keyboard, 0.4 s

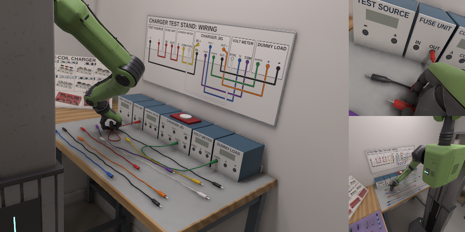R -246 531 1323, -18 96 21, 85 4 52, 0, tips 18 38 105, 18 61 106, 7 44 67, -10 41 59. Base. Camera 536, 3 31 95, 99 -11 0

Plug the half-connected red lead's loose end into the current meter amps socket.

> a7 f8 w17 k1 l1 middle 0 1 -4 ring 0 0 -2
